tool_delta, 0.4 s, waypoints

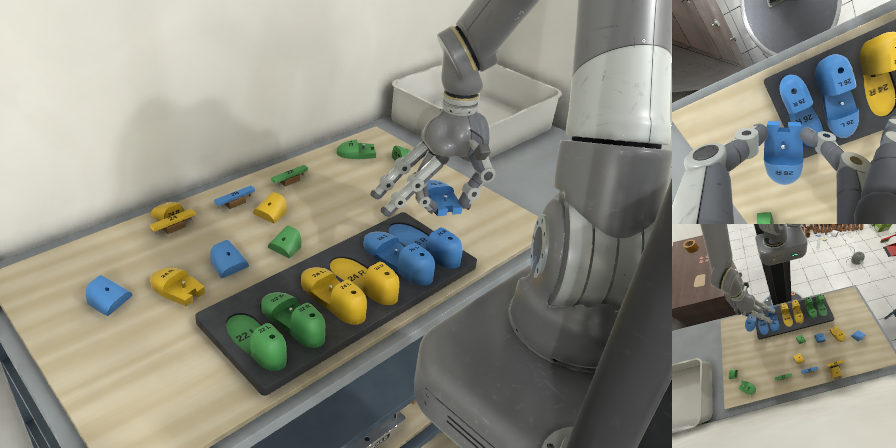R 228 659 989, 2 100 -8, -97 0 -24, 42, tips 0 -34 175, 30 126 156, 0 32 177, -30 126 155. Base. Camera 781, 2 59 81, 100 -3 0

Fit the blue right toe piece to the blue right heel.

R508533528505501449485t500536485i500499500m500447473r500500500 B500500500
